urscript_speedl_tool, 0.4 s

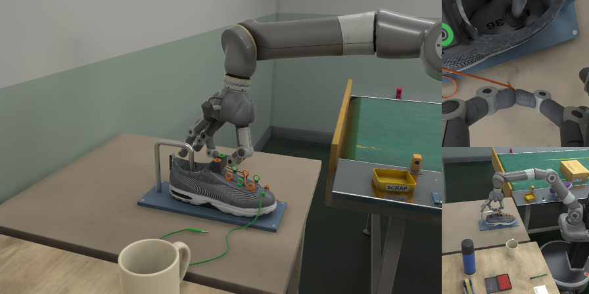R 4 389 871, -17 98 -8, -75 -8 65, 0, tips 0 -11 158, 30 96 175, 0 7 161, -30 106 172. Camera 452, 0 37 93, 100 -1 0

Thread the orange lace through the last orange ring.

speedl(in_tool([-0.091, -0.077, 0.049, -0.02, -0.27, 0.09]), a=5)
rq_move(255)
set_thumb([0.000, -0.005, 0.002])
set_index([0.000, 0.000, 0.000])
set_middle([0.000, 0.007, 0.005])
set_ring([0.000, -0.006, 0.003])
